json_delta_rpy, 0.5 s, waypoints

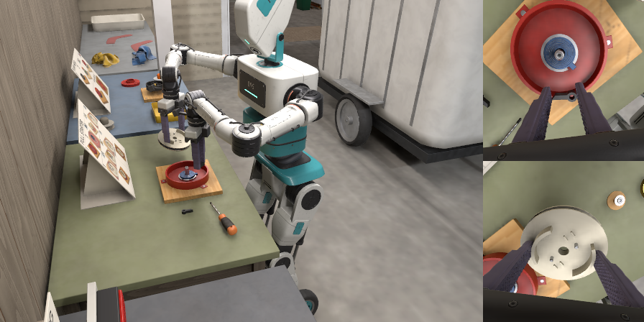R 402 -199 981, 0 1 -100, -81 -59 -1, 97. L 387 30 957, -1 -2 -100, -69 -72 2, 39. Base. Camera 873 1316 1745, -40 -77 -50, -89 46 0

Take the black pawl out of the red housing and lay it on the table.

{"right": {"position": {"x": 1.0, "y": 6.2, "z": 2.0}, "grip": 0.67}, "left": {"position": {"x": 0.7, "y": 44.7, "z": 30.0}, "rotation": {"roll": -23.9, "pitch": 16.6, "yaw": 8.6}, "grip": 0.22}, "base": {"forward": -0.1, "left": 0.0, "turn_left": 0.0}}
